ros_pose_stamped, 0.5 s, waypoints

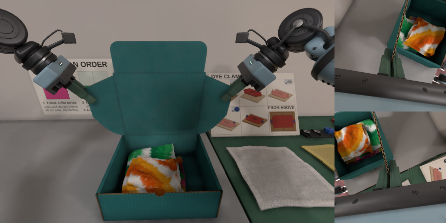R 671 -171 253, 27 56 -79, 96 -22 17, 3. L 659 219 251, 31 -55 -78, -94 -29 -17, 3. Base. Head 0 24. Camera 251 0 392, 91 0 -41, 0 -100 0
right_pose: {position: {x: 0.6713, y: -0.1708, z: 0.2526}, orientation: {x: -0.721, y: -0.612, z: -0.298, w: 0.134}}
right_gripper: {position: 0.0027}
left_pose: {position: {x: 0.6588, y: 0.2192, z: 0.2514}, orientation: {x: 0.741, y: -0.583, z: 0.308, w: 0.129}}
left_gripper: {position: 0.0027}
base: {forward: 0.0000, left: 0.0000, turn_left: 0.000}
head: {pan: 0.000, tilt: 0.419}

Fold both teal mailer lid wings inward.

right_pose: {position: {x: 0.6503, y: -0.1622, z: 0.2496}, orientation: {x: -0.797, y: -0.491, z: -0.337, w: 0.104}}
right_gripper: {position: 0.0051}
left_pose: {position: {x: 0.6381, y: 0.2100, z: 0.2480}, orientation: {x: 0.811, y: -0.462, z: 0.344, w: 0.099}}
left_gripper: {position: 0.0042}
base: {forward: 0.0000, left: -0.0002, turn_left: 0.000}
